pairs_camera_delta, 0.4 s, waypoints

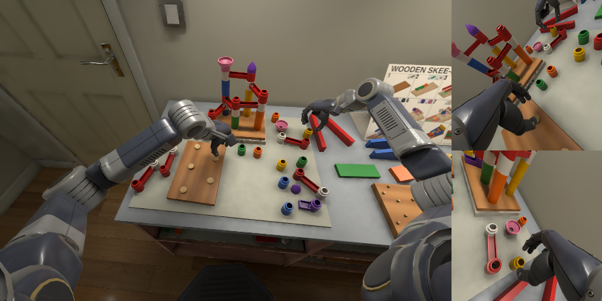R 340 -101 729, 0 62 78, -54 -66 52, 39, tips 15 20 124, 24 73 125, 6 75 125, -10 40 65, -21 39 59. L -17 -9 631, 0 63 78, -51 67 -54, 39, tips 15 -20 124, 24 -73 125, 6 -75 125, -10 -40 66, -21 -40 59. Base. Camera 1408, 0 -62 -78

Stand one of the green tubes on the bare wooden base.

R: position x=+2 y=+1 z=+3 rotation rx=+0.1 ry=-0.3 rz=-0.4 grip=+3 thumb thumb_x=+0 thumb_y=-2 thumb_z=+0 index index_x=+0 index_y=+2 index_z=+0 middle middle_x=+0 middle_y=+1 middle_z=+0 ring ring_x=-1 ring_y=+0 ring_z=+1 little little_x=+0 little_y=+0 little_z=+1 | L: position x=+80 y=-21 z=+45 rotation rx=+0.2 ry=+7.6 rz=+9.2 grip=+3 thumb thumb_x=+0 thumb_y=+2 thumb_z=+0 index index_x=+0 index_y=-2 index_z=+0 middle middle_x=+0 middle_y=-1 middle_z=+0 ring ring_x=+0 ring_y=+0 ring_z=+0 little little_x=+0 little_y=+1 little_z=+0 | base forward=+0 left=+0 turn_left=+0.0
